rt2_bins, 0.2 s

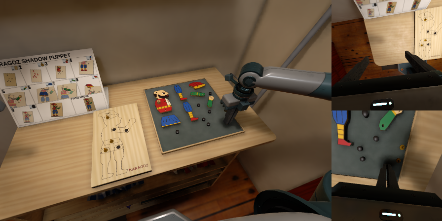R 468 -422 30, 0 0 -100, 0 -100 0, 5. L 529 409 296, 0 0 -100, 0 -100 0, 128. Base. Head -16 49. Camera 129 -22 602, 63 -18 -75, -28 -96 0

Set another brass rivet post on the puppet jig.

0 128 128 144 128 128 128 254 128 128 128 128 128 128 0 128 128 128 128 128
